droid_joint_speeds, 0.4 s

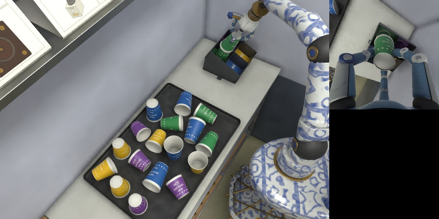R joints 81 26 20 75 7 62 50, 337 -509 260, 36 -18 -92, -45 -89 0, 49, tips 0 -33 146, 28 16 146, -29 16 146. Torso joints 461. Base. Camera 439 492 1111, 16 -54 -83, -98 -17 -7

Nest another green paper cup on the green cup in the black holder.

[-0.02, 0.03, -0.02, 0.08, 0.00, -0.11, 0.01, 0.76, 0.000, 0.000, 0.000, 0.000, 0.000, 0.000, 0.000, 0.000, 0.000, 0.000, 0.000, 0.000, 0.000]
